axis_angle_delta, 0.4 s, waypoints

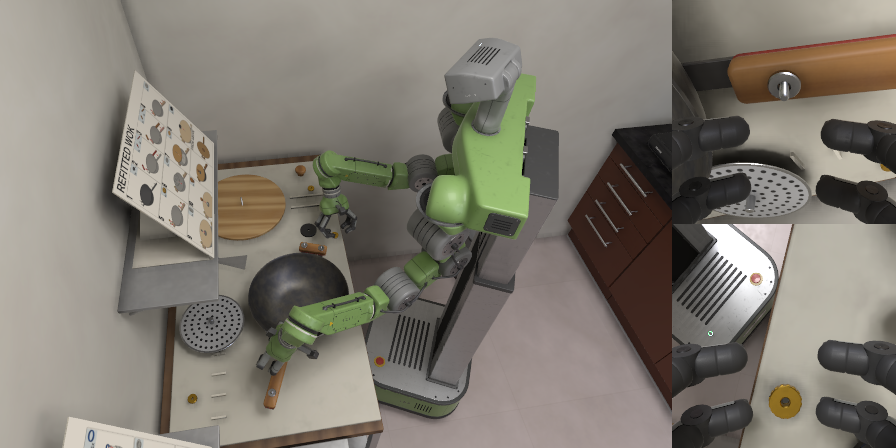R 381 1 59, -25 30 -92, 76 65 0, 36, tips 18 -26 131, 18 26 131, -18 26 131, -18 -26 130. L 423 488 119, 39 -3 -92, 7 100 0, 37, tips 18 27 130, 18 -26 131, -18 -27 131, -18 27 131. Base. Camera 133 952 1327, 16 -61 -78, -96 -29 2

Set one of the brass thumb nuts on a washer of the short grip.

right position: 0.3 -0.4 -4.2; rotation: -0.55 0.83 -0.07 0.2; gripper: 3.6; thumb: 0.0 0.0 0.0; index: 0.0 0.0 0.0; middle: 0.0 0.1 0.0; ring: 0.0 0.0 0.0
left position: 0.0 0.0 0.0; thumb: 0.0 0.1 0.0; index: 0.0 0.0 0.0; middle: 0.0 0.0 0.0; ring: 0.0 -0.1 0.1
base: 0.0 0.0 0.0
